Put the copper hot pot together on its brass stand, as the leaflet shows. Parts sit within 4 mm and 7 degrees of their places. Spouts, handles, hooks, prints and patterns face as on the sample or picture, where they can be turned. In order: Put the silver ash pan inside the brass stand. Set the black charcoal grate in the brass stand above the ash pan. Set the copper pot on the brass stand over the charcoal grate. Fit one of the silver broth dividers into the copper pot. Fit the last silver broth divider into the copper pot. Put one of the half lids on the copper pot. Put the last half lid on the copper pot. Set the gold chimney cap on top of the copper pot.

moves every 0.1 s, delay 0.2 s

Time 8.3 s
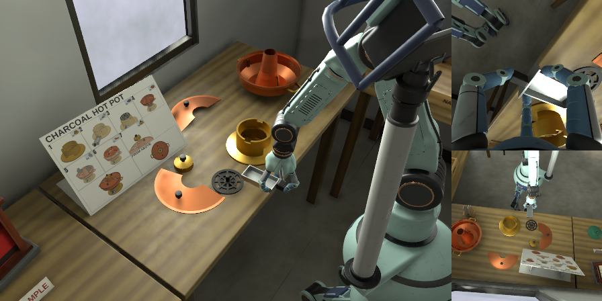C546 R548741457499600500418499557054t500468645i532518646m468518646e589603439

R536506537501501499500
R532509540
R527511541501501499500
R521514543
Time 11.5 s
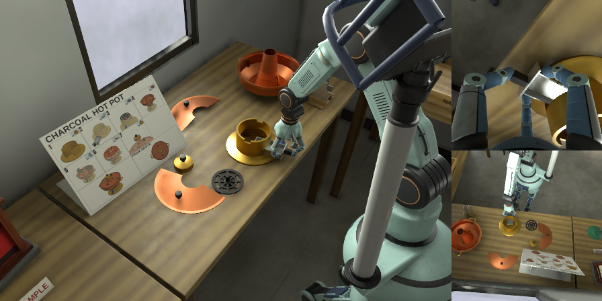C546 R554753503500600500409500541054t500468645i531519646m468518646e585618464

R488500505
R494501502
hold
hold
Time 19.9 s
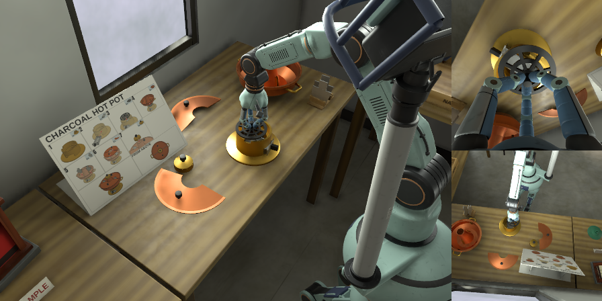C546 R527727512500600499408500540008t500489646i511506647m489506647e580618460

hold
R500499500
hold
hold
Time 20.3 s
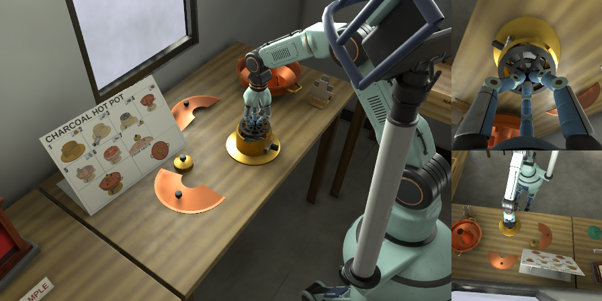C546 R529729515500600500409500542008t500489646i511506647m489506647e580619462

R500507500500501501500
R501516500
R501523500501501501500
R500524500
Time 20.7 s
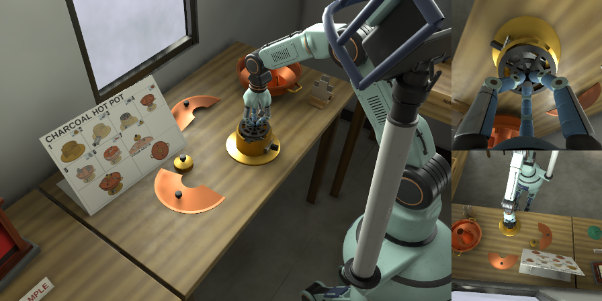C546 R529732515499600500410499543009t500489646i511506647m489506647e579620463

R500520500500500501500
R500514500
R500506500
hold
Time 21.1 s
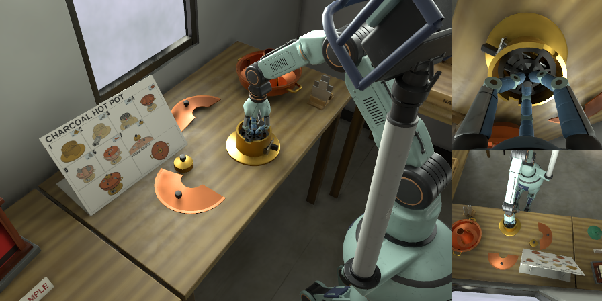C546 R529741516498600501410498543008t500489646i511506647m489506647e577624466

Rt500514492i478490486m523490486
hold
R500502500t500511494i483492490m517492490
Rt500504498i494497497m506497497
Rt500499500i501500500m499500500
Rt500497500i503501500m497501500
Rt500495500i504502500m496502500
hold
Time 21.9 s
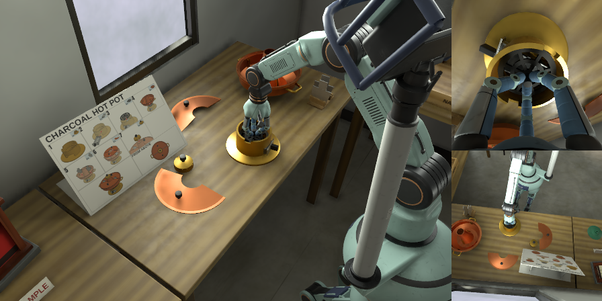C546 R529741515498600501410498543011t500488646i513507647m488507647e577624466

Ri502501500
hold
hold
Rt500499501
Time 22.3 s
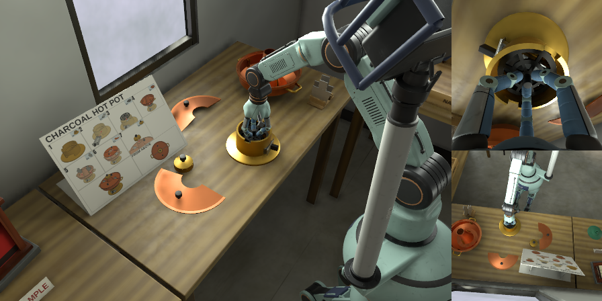C546 R529742515498600501410498543019t500482646i515508647m485509647e577624466

Ri499500500
Rt500499500m500500499
hold
R500499500t500495500i504503500m496503500
R500492500t500483500i515509500m485509500
R501484500t500474500i523513500m478513500
R505474502500502500500m481511500
R511467505500504500500
R523467511500507500500
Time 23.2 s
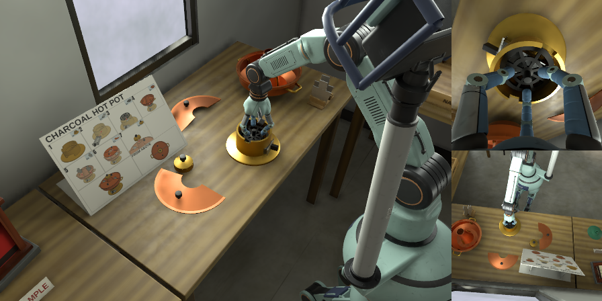C546 R530735516498600501410498544062t500460647i533519647m467519647e579621464

R534471517500509499500
R539474520499511499500
R539474521499512499500
R539473521500512500500
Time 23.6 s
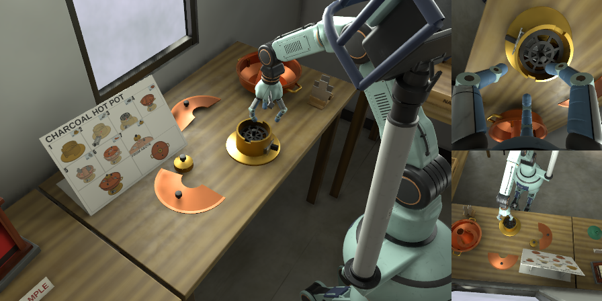C546 R542722522498600501417498555072t500456646i538522647m462522647e588614462

R539473520500511500500
R537475518500511499500
R533478517500510499500
R525483513500507499500
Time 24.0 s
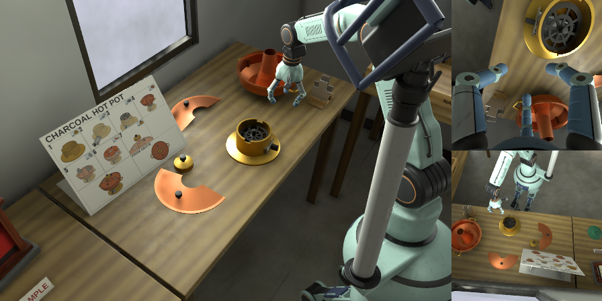C546 R559710531498600501428498569072t500456646i539522647m462522647e597610461

R516489509500505499500
R508495504
hold
hold
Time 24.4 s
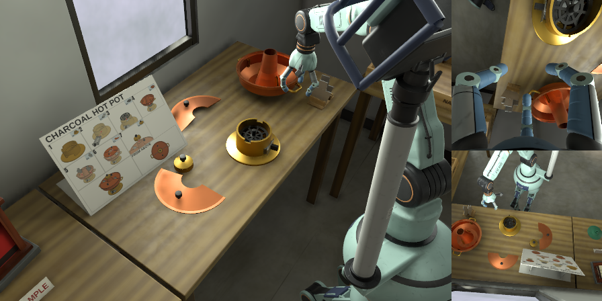C546 R567705535499600501433499575072t500456646i539522647m462522647e600609461

hold
B501499501
B504496504
R500500501 B508491508
B513486513
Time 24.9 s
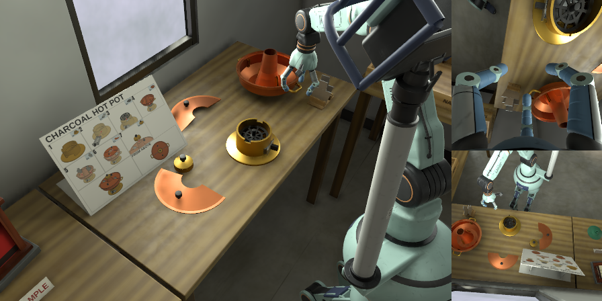C546 R567705535499600501433499574072t500456646i539522647m462522647e600609461

B518481518
B522477522
B525474524
B528471527
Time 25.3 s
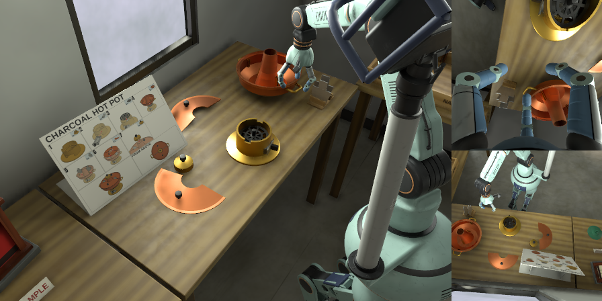C546 R564705543499600501429499571072t500456646i539522647m462522647e601609470

B531469530
B533466533
B535465534
B536464535
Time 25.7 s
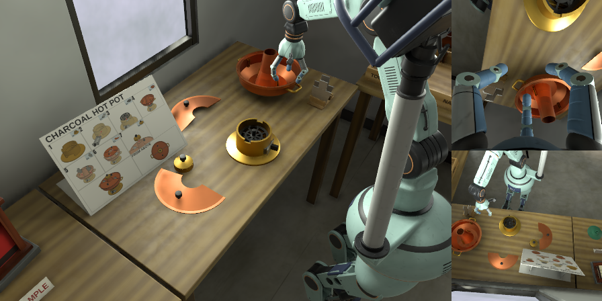C546 R557705555499600501423499564072t500456646i539522647m462522647e601609487

B536464535
B535465534
B534465534
B533466532
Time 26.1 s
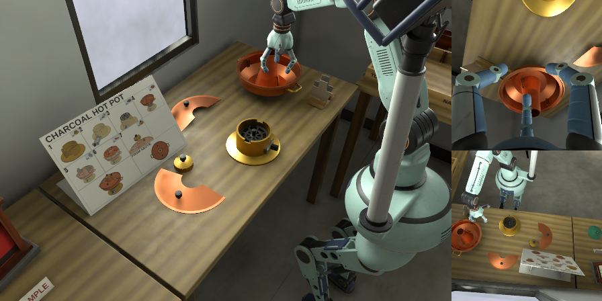C546 R548705570499600501417499556072t500456646i539522647m462522647e599609506

B531469530
B528471528
B524475524
B521478520
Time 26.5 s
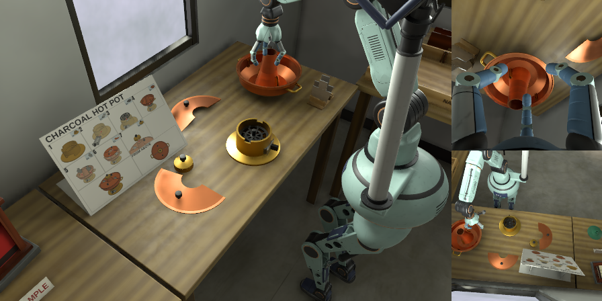C546 R539705581499600500412499548072t500456646i539522647m462522647e595609522

B517482517
B513487513
B508491509
B504496504
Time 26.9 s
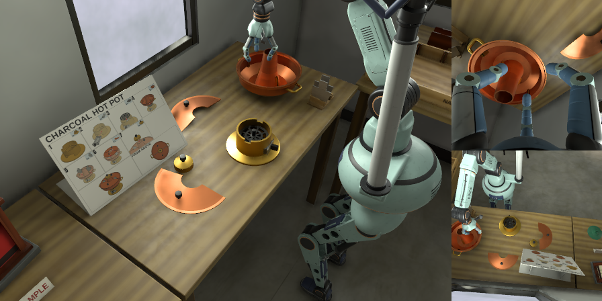C546 R533705588499600500410499543072t500456646i539522647m462522647e593609531

hold
hold
hold
hold
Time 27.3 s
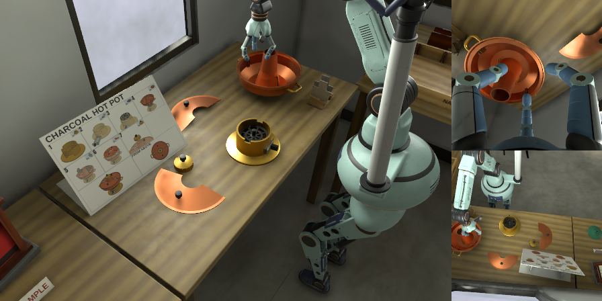C546 R533705588499600500409499542072t500456646i539522647m462522647e592609532

R505497507500502500500
R511494514500504500500
R519498524500508500500
R526504533500511499500
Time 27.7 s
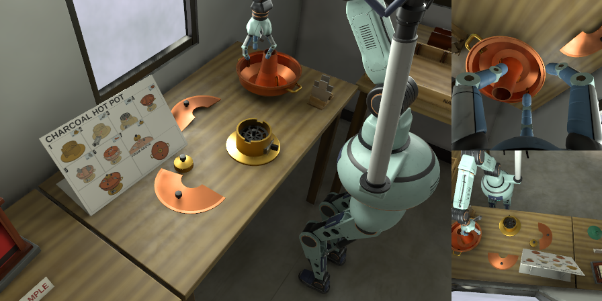C546 R535704591499600500411499545072t500456646i539522647m462522647e593609533

R528513536499511499500
R526518535500511500500
R521517527500509500500
R514512518500506499500
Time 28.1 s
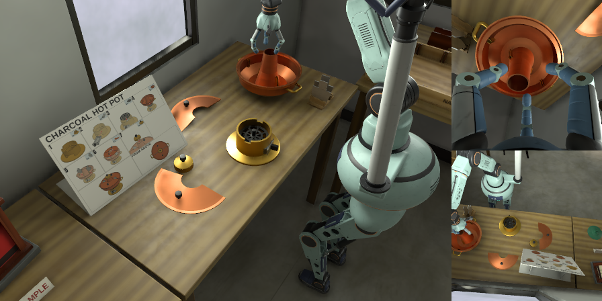C546 R546708605499600500419500559072t500456646i539522647m462522647e595612541

R506505509
hold
hold
R500500499
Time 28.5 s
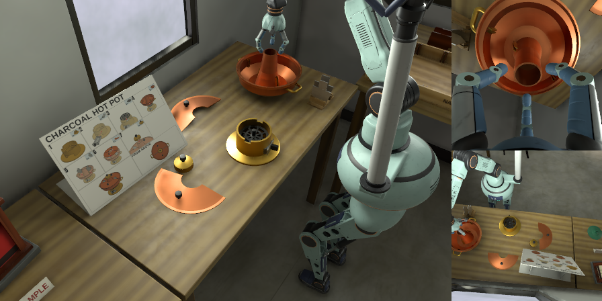C546 R550712610500600499422500563072t500456646i539522647m462522647e595614544

R500501499
R500507500501501500500
R499514500
R499520500
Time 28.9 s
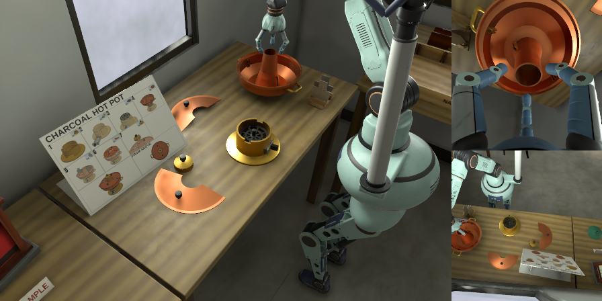C546 R550713610500600500423500564072t500456646i539522647m462522647e595614544

R499521500
R500520500
R500516500
R500509500
